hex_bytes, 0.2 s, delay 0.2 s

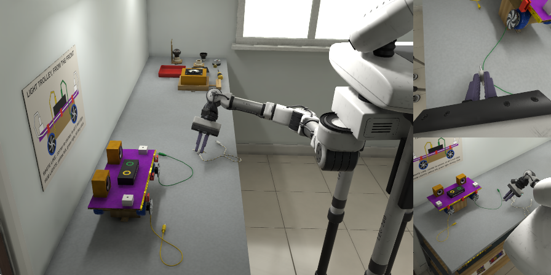R -10 779 1360, -26 73 -63, -96 -23 13, 10. Base. Camera 868, 1 47 88, 100 -2 0

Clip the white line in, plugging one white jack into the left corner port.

8C7A0183A71C88C7D8FFF800800800
